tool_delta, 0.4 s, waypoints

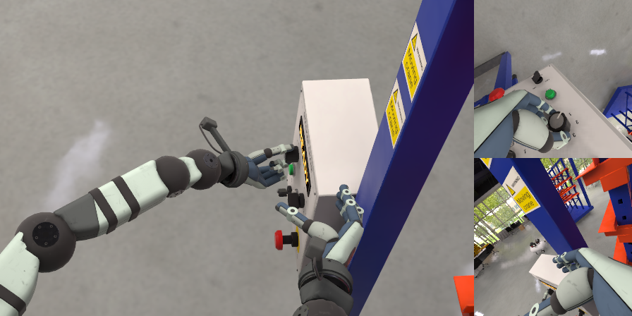R 119 834 448, -44 20 87, 88 27 39, 81, tips 13 -10 103, 18 89 104, 3 90 105, -11 90 102. L 117 1130 707, 90 -7 44, -9 -100 3, 16, tips 12 -21 105, 13 -64 106, 5 -37 62, -8 -34 56. Camera 2193, 2 85 53, 100 -2 0

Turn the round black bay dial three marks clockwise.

R500500500500500500500 L500498500491485528484t502481494i503521494m500500497r500500498
